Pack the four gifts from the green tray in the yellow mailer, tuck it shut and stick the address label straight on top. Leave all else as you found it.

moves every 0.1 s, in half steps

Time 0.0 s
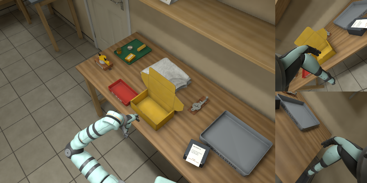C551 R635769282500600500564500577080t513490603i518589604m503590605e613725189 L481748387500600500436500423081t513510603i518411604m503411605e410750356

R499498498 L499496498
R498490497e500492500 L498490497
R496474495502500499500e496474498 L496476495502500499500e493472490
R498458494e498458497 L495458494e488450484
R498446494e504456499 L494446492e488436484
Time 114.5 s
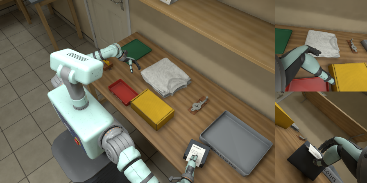C551 R564797357536572560536431562031t512517605i517562605m503561605e519722281 L486762503542562434448457426081t512510603i518412605m503411605e384741495

R499496498t500506500i500496500m500495500
R498494497t500506500i500496500
Rt500506500i500496500m500495500
Rt500505500i500496500m500495500
R497496500t500505500i500496500m500495500
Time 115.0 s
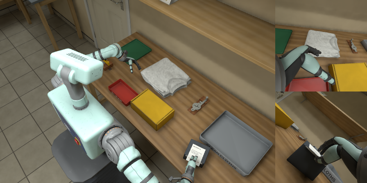C551 R564796357536572560536431562017t512525605i517556605m503555605e519721281 L486762503542562434448457426081t512510603i518412605m503411605e384741495

R496494498t500505500i500496500m500495500
Rt500505500i500496500m500495500
Rt500505500i500496500m500495500
R499494498t500505500i500496500m500495500
R498494497t500506500i500495500m500495500
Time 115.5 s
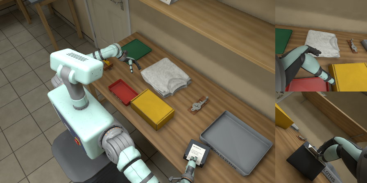C551 R563795357536572560536431562002t513533605i517550605m503546605e519721281 L486762503542562434448457426081t512510603i518412605m503411605e384741495

Ri500495500m500495500
R496496498t500501499i500495500m500499499
R496494498i500495500
R493482490t501508498i500497499m501496499
R487470479t502518494i500493496m501493498
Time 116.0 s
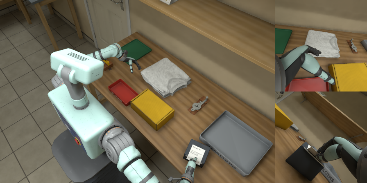C551 R563793355536572560536431562000t513535605i518545606m503545606e519718280 L486762503542562434448457426081t512510603i518412605m503411605e384741495

R483466477t503525489i499488493m501491496
R485466479t503525488i499485493m500490495
R485462476i499485493m500490494
R484456472
R483450473i503484493
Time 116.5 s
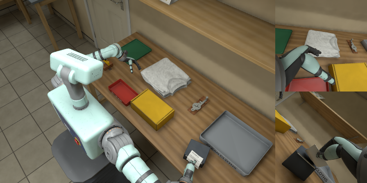C551 R558783348536572559536431562000t512538604i514546605m502543605e520705278 L486762503542562434448457426081t512510603i518412605m503411605e384741495

R482446476i503484492m502492496
R489436478
R500430483502502499500
R531438492505504496500
R565450504506504495500
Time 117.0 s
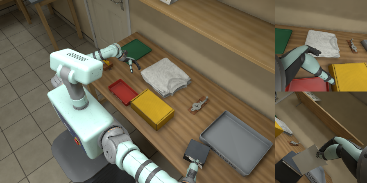C551 R562767344538571560537429561000t513538604i515546605m504543605e524685285 L485762503542562434448457426081t512510603i518412605m503411605e384741495

R587466513509510496500t501523489i501484493
R596482519512518493500
R598492522513524491500
R597498523513528491500
R593498526511526492500
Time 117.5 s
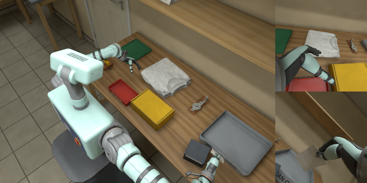C551 R589764350553561559542421545000t513538604i517546605m504544605e523697282 L486762503542563434448457426081t512510603i518412605m503411605e384741495

R588496525507522492500
R570494521504516495500
R548494514502512496500
R523496508
R504496502
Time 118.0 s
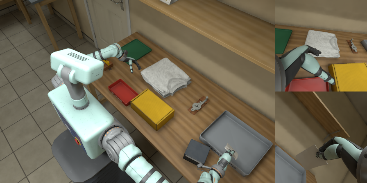C551 R604763354561557554543418538000t513538604i517546605m504544605e525711284 L486762503542563434448457426081t512510603i518412605m503411605e384741495

hold
Rt501522489m500491495
hold
B500504500
B499511500
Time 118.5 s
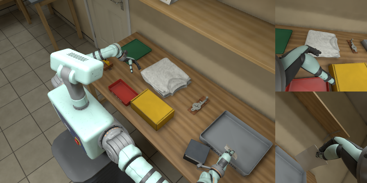C551 R604763354561557554543418538000t513538604i517546605m504544605e525711284 L486762503542563434448457426081t512510603i518412605m503411605e384741495

B498519500
B498527500
B498534500
B497541500
R498496501 B496547500
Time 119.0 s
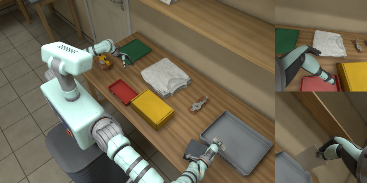C551 R590763367561557554543418538000t513538604i517546605m504544605e513711296 L472762517542563434448457426081t512510603i518412605m503411605e372741506

B496552500
B495557500
B495562500
Rt500522489m500490494 B495565500
B495567500
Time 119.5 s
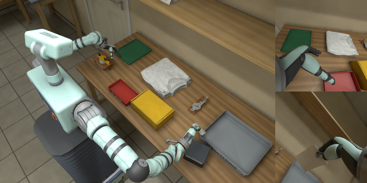C551 R566763391561557554543418538000t513538604i517546605m502543605e490711318 L447762540542563434448457426081t512510603i518412605m503411605e349741529

B495569500
Rm502492495 B495570500
B494569500
B494567500
B495566500
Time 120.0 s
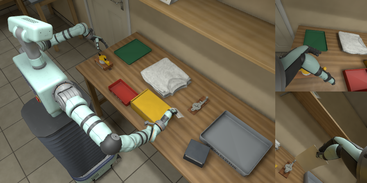C551 R538763418561557554543418538000t512538604i517545605m503544605e462711345 L420762567542562434448457426081t512510603i518412605m503411605e321741556

B495563500
B495559500
B496555500
B497550500
B497543500
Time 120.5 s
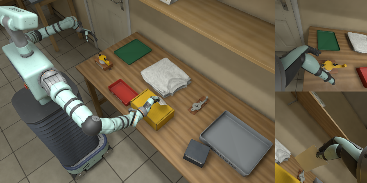C551 R517763438561557554543418538000t512538604i517545605m503544605e439711368 L399762587542562434448457426081t512510603i518412605m503411605e298741578

B497536500
B497530500
B498523500
Rt500521490m501490495 B499515500
hold
